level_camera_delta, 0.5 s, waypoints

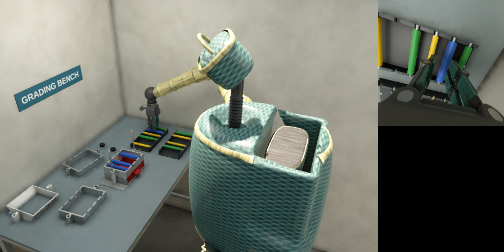R -243 1011 1771, 0 100 -1, 38 1 92, 31. Base. Camera 1084, 0 50 87, 100 1 0

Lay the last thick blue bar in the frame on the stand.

R505514513501500500500 B500500500
